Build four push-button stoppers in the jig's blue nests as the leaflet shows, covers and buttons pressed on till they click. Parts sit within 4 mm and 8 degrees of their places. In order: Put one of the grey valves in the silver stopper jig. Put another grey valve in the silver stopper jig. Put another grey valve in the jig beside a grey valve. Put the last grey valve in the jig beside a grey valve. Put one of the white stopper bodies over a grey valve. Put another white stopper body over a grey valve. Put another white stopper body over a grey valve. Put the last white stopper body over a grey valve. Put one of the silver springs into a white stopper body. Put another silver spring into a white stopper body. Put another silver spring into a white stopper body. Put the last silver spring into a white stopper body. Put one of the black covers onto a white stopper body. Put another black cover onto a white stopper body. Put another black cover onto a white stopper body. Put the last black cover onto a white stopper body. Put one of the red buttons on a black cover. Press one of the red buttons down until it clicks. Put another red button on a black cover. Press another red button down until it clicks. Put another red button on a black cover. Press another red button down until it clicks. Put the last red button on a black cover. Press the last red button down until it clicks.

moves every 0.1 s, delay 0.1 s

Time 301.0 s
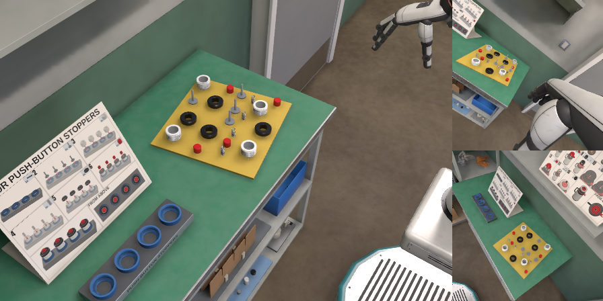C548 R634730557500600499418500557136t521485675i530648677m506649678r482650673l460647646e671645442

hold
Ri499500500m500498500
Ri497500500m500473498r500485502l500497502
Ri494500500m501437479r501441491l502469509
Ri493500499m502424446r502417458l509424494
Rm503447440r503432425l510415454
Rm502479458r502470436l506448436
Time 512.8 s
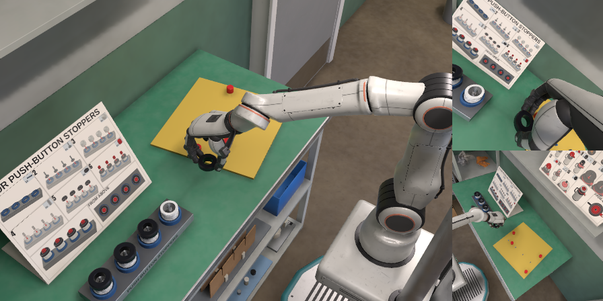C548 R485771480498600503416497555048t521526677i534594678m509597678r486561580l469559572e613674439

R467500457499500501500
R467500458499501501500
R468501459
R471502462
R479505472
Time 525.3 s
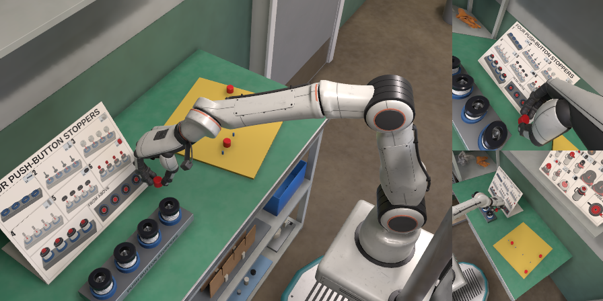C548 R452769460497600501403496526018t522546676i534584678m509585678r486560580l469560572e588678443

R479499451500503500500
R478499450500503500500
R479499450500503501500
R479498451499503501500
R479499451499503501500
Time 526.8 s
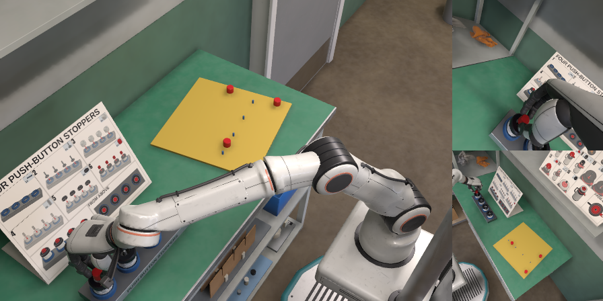C548 R424772393497600501407496538018t522546676i534584678m509585678r486560580l469560572e556700418

hold
hold
Rt502508498r500501499
R502498501
hold
hold
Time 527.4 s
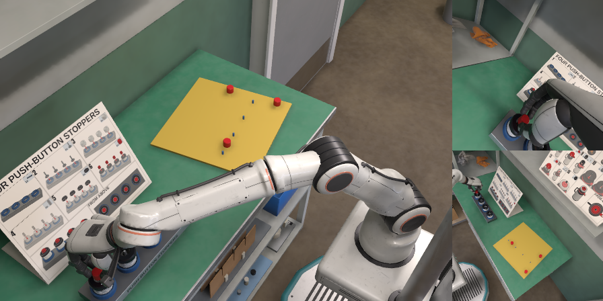C548 R424772393497600501407496538018t523546676i534585678m509585678r486561580l469560572e557700418

hold
R501502501501501500500
R501506501
R502508500
R502508501
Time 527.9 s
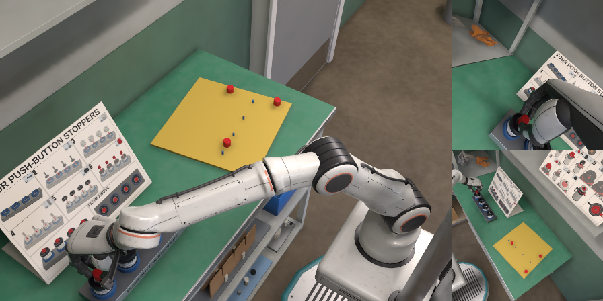C548 R424774393497600502408496538018t523546676i534585678m509585678r486561579l469560572e556700418

hold
R501501500
hold
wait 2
Rt500506499i499497499m500497499
Rt500502500i500499500m500499500
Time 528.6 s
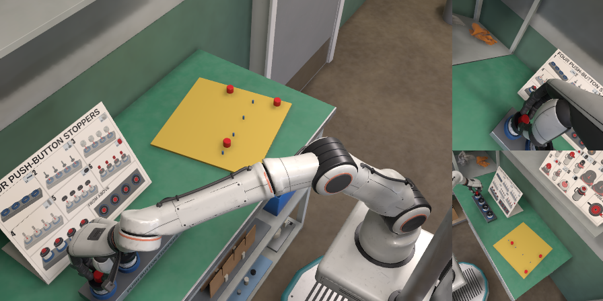C548 R424776393497600502408496538018t523546676i534585678m509585678r486561579l469560572e556700418

Rt500499500i500501500m500501500
Rt500499500m500501500
Rt500498500i500502500m500502500
Rt500498500i500503500m500503500
Rt500496500i500504500m500504500
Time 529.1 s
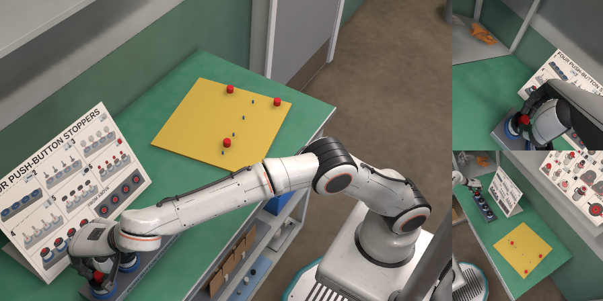C548 R424776393497600502408496538022t523543677i534587678m509587678r486561579l469560572e556700418

Rt500498500i500505500m500505500r500499502l500499502
Rt499499500r500497509l501497507
Rr500499507l500498505
R501497501r500499504l501498507
R501491501r500500503l501499506
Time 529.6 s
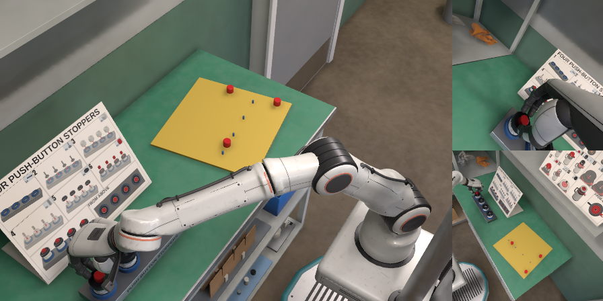C548 R424776393497600502408496538030t522541677i534592678m509592678r486559587l469557578e556700418

R500485501l501499505
R494485505r500500503
R487490510r500500503l501499502
R486498510r500500503
R489504507r500499502
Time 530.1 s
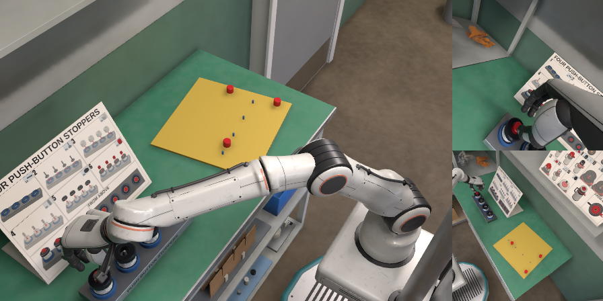C548 R420771396497600502408496538030t522541677i534592678m509592678r486558591l470555584e554702418

R495506504r500499502
R500505502
R502504500
R501507500
R501507500
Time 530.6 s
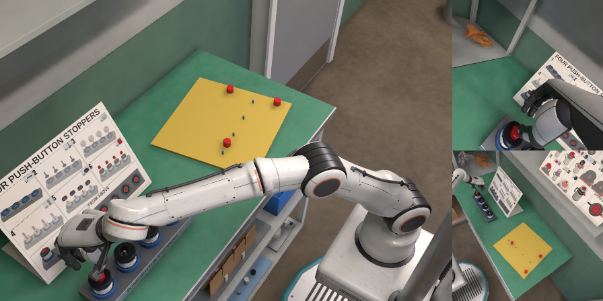C548 R417773397497600502408496538030t522541677i534592678m509592678r486557594l470555585e551705419

hold
Rt499499500
hold
R502505501t499496500i500502500m500502500
R503497503i500503500m500503500
R505490508t500495501
